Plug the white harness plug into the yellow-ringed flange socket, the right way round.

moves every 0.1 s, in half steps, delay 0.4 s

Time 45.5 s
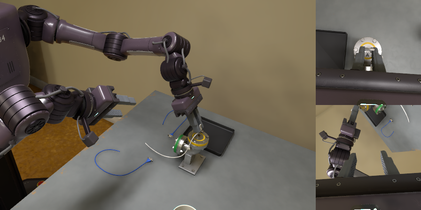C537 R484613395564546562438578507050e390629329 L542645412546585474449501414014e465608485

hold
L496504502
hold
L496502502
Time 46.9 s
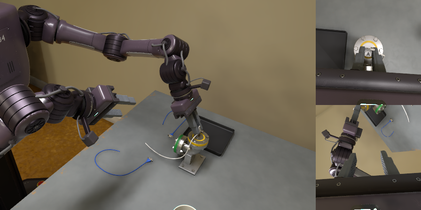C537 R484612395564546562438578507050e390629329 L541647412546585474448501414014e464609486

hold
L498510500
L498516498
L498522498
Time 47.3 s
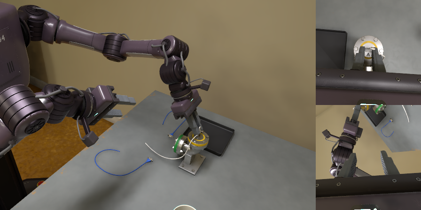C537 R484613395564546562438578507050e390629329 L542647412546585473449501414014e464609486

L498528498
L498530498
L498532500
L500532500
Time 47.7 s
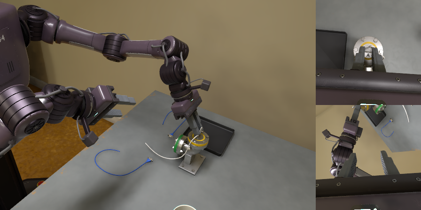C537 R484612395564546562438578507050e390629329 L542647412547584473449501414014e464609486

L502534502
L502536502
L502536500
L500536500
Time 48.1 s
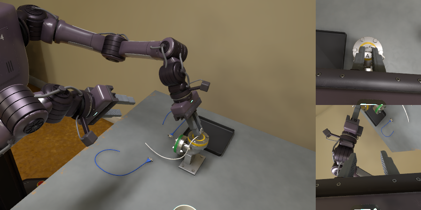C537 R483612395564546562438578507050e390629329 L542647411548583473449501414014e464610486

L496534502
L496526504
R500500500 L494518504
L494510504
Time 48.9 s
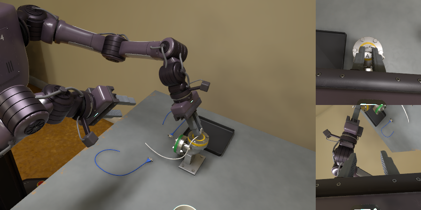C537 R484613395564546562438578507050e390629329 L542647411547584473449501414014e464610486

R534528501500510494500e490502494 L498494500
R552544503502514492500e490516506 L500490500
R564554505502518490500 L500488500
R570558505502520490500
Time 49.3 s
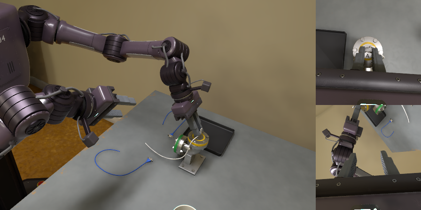C537 R485613395565545561438578508050e389629329 L542647411546585473449501414014e464609485

R568556505502520490500
R556548503502518492500
R542536501500514494500 L498490502
R522518502
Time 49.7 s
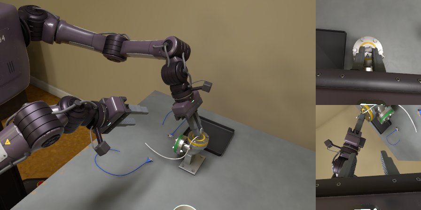C537 R497623395573541554444581515050e388634332 L542647411545586474448501414014e464608484

hold
hold
hold
R496498500500500498500
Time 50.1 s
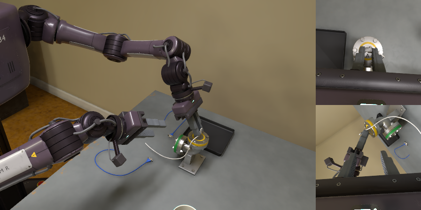C537 R509633396581537546449584521050e389637337 L542647411545585474448501414014e464608485

hold
L500488502
L500484504
L500480504
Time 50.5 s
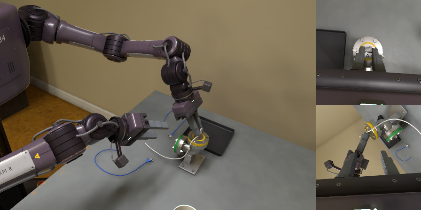C537 R509633396581537545450584521050e388638337 L542647411545585474448501414014e464608485

L498482502
R498500500 L496492498
hold
L496502498
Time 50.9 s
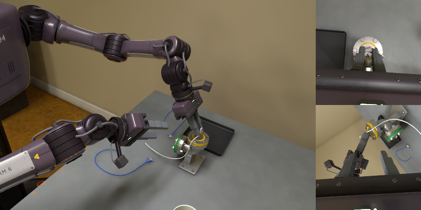C537 R509633396581536546450584521050e388638337 L542645412545585474449501414014e465608485

L496506498
L496508500
hold
hold
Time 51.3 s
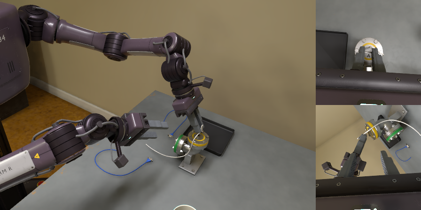C537 R509633396581537545450584521050e388638337 L542644412546585474449501414014e465607485

hold
L496498498
L496500498
L496502498
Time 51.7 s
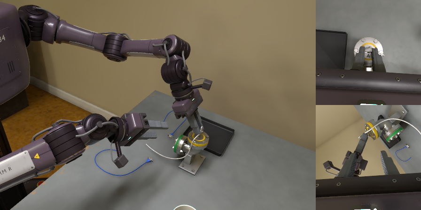C537 R509633396581537545450584521050e388638337 L542646412546585474448501414014e464608485

hold
L496502500
L496504500
L496506500
L496508500
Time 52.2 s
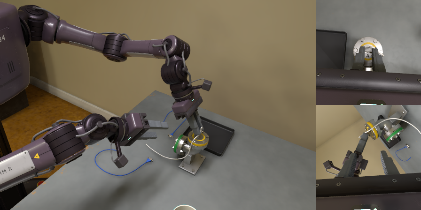C537 R509633396581537545450584521050e388638337 L542646411546585474448501414014e464608485

hold
hold
L496504500498500496500
L496502500496500492500
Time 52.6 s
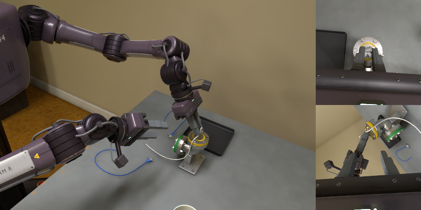C537 R509633396581537545450584521050e388638337 L542647411546585473449501414014e464609485

L496502502494500490500
L496502502494500488500
L496502502494500488500
L496502500494500492500
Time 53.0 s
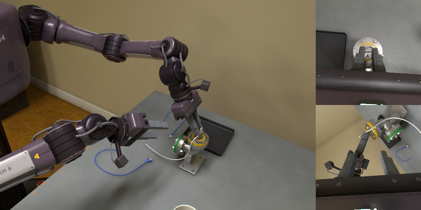C537 R509633396581537546450584521050e388638337 L542647411549582472449501414014e463611487

L496506500498500496500
L496508500
hold
L496508500500500502500
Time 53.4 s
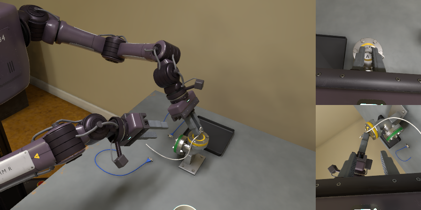C537 R509633396581537546450584521050e388638337 L542647411556576468449501414014e461614494

hold
hold
L496502502
L494496502
hold
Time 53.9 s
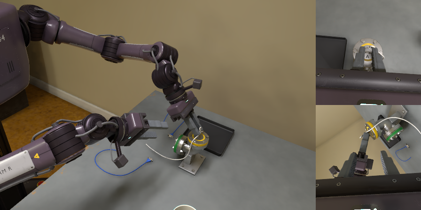C537 R509633396581537546450584521050e388638337 L542647411557575467449501414014e461615494

hold
L494498502
L496502502
L496506502
L496510502
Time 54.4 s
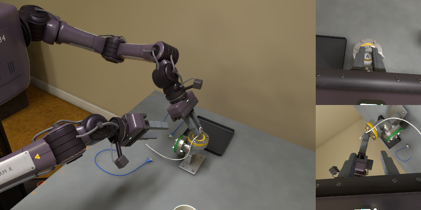C537 R510633396581537545450584521050e388638337 L542647411556576467449501414014e461615494

hold
hold
L496498502
L494488502
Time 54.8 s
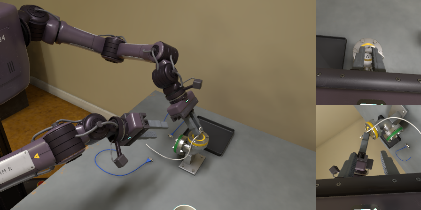C537 R509633396581536545450584521050e388638337 L542647411557575467449501414014e461615495

hold
hold
L496498500
L498504500
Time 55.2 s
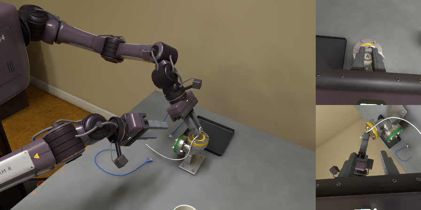C537 R509633396581537546450584521050e388638337 L542647411556576467449501414014e461615494

L498506498
L498504500
L496504500
L496508500
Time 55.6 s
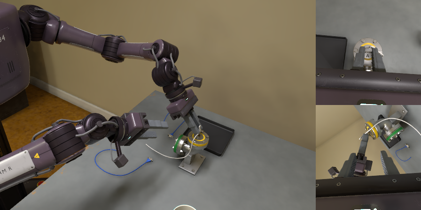C537 R509633396581536546450584521050e388638337 L541646412556576468449501414014e461615494

hold
hold
hold
L498510500
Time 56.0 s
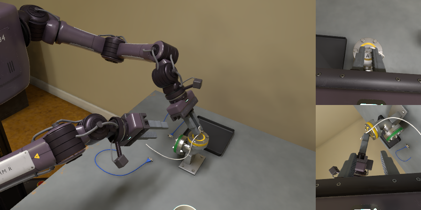C537 R509633396581537545450584521050e388638337 L542647412557576467449501414014e461615495

L500514500
L500520498
L500524498
L502526498
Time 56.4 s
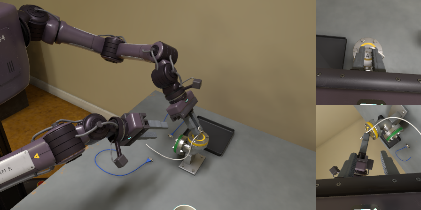C537 R509633396581536545450584521050e388638337 L542647412557575467449501414014e461615495

L502528498
hold
L504530500
L504530498
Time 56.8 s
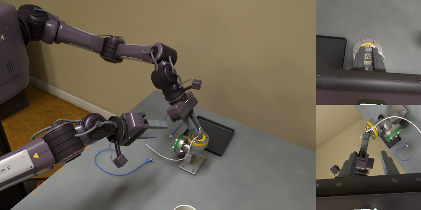C537 R509633396581536546450584521050e388638337 L542647411558575467449501414014e460616495

L504532498
L502532500
L500530500
L498522502
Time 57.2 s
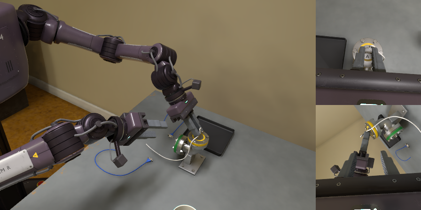C537 R509633396581536545451584521050e389638337 L542647411558574467449501414014e460616494

L496514502
L496506502
L496498502
R496498500 L496496502
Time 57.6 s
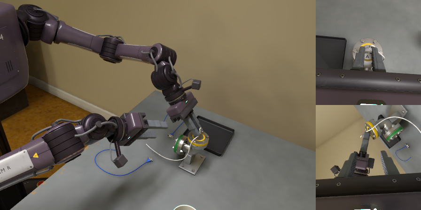C537 R509633396581536545450584521050e389638337 L542647411558574467449501414014e460616495

hold
hold
hold
L494498502
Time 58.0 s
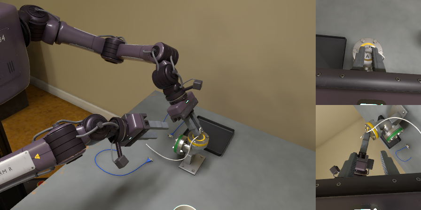C537 R510634396581537545450584521050e388638337 L542647411556576467449501414014e461615494

L492498502
L492500504
hold
L494508502
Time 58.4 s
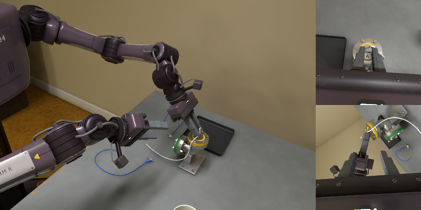C537 R509633396581537546450584521050e388638337 L542647411556576467449501414014e461615494

L494516502
L494522500
L496526500
R500500500 L496530502
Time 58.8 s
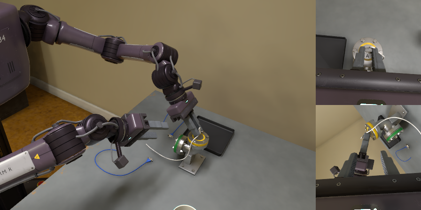C537 R509633396581537546450584521050e388638337 L542647411557575467449501414014e460616495

L498530504
L500530502
L500528500
L498520500
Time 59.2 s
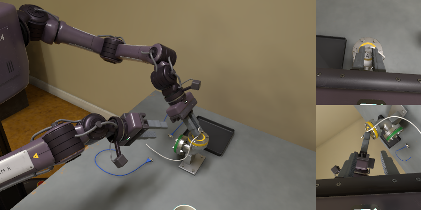C537 R509633396581536546450584521050e388638337 L542648412558574466449501414014e460616495

L498510502
L496502502
L496494502
hold
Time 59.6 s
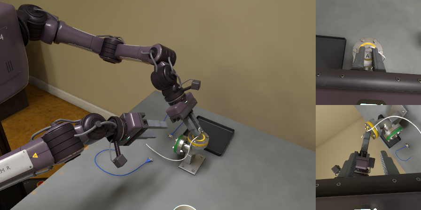C537 R509633396581536545450584521050e388638337 L542648412558574466449500414014e460616495

hold
L496504500
L496516500
L496524502
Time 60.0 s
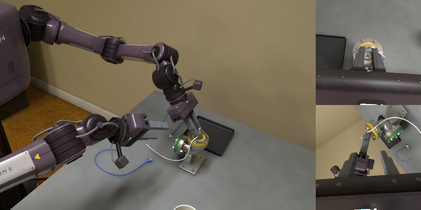C537 R510633396581537545450584521050e388638337 L542648411556576467449501414014e461616494

L496530502
L498532502
L500534502
L502534500
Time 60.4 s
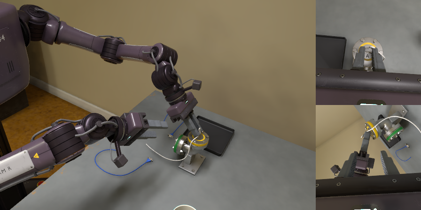C537 R509633396581536545450584521050e388638337 L542648411558574466449500414014e460616495

L502532500
L500522500
L498512502
L496502502
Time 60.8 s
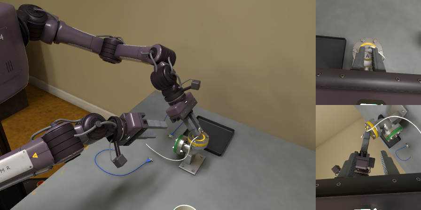C537 R508633396581536546451584521050e388638337 L542648411558574466449500414014e460617495

L496494502e506488494
L496492502
hold
hold
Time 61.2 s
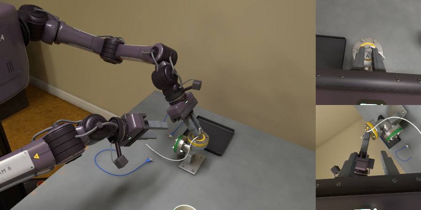C537 R510634396581537546450584521050e388638337 L542648411557576467449500414014e460616494

hold
R496498500 L496494500500500498517
L496496502
L496498502
R496498498 L496496502
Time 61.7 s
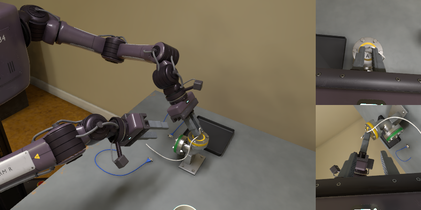C537 R509633396581537545450584521050e388638337 L542648411556576467449501414014e461615494

R492494496 L490492504
R486488492 L486486506
R478480488 L480476508
R472476484 L472466510
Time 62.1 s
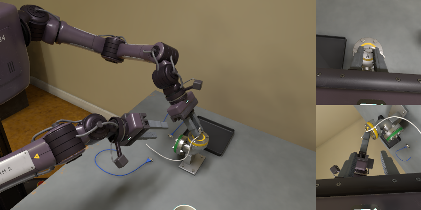C537 R509633396581537546450584521050e388638337 L542647412556576467449501414031e461615495

R470474483 L466452515
R470476485 L462440519e508470510
R472476484 L460434519e510454518
R472476484 L462434519e510444520
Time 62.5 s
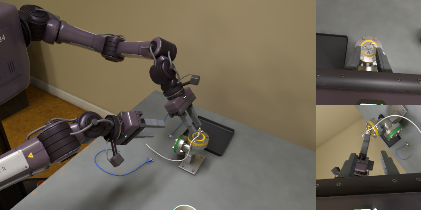C537 R505630394581537545450584521050e386637334 L538643414556576467449501414031e460614497

R476480486 L468444517e508446514
R482486490 L476460512e504460512
R490492496 L486478506e502478504
hold
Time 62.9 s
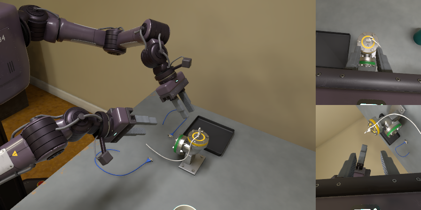C537 R499625390581536545450584521050e383637331 L530629418557576467449501414031e462606502

hold
hold
hold
hold
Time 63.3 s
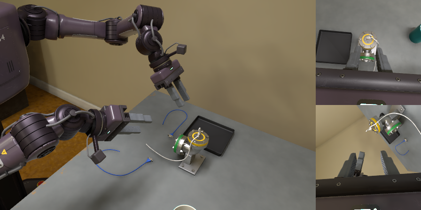C537 R497623389581537545450584521050e382636330 L527624420556576467449501414031e462600504

L496498498
L496498498
R498498498
hold
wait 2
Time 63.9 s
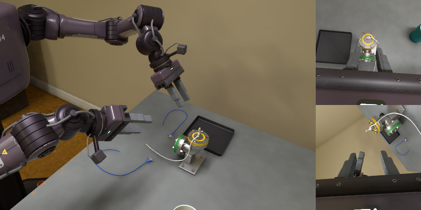C537 R497623389581537545450584521050e382636330 L527624420556576467449501414031e462600504

L510518492504500508490e510484480
L524542484508500516500e517466462
L538564475512500524500e521462444
L544578473514500528500e523456420
L536570479514500524500e519466420
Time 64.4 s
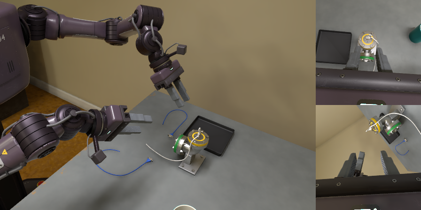C537 R497623389581537545450584521050e382636330 L528625419554578468449501414031e463599503

L524554488510500516500e509488432
L510536492506500508500e505500454
L504526496
L504516498
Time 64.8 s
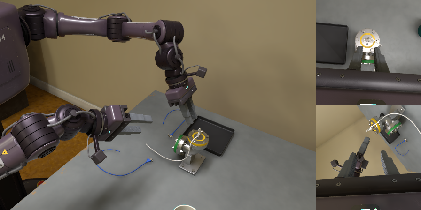C537 R497623389581537545450584521050e382637330 L537641414539589477449500414021e467591488

L502508498
L498506500
hold
hold
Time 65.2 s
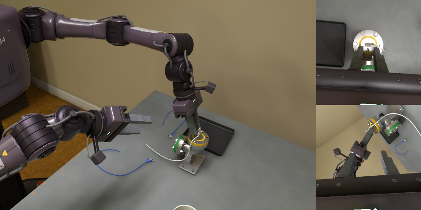C537 R497623389581536545450584521050e383637329 L540647412535591479449501414021e467591482

L496498498500500500479
hold
hold
hold
hold
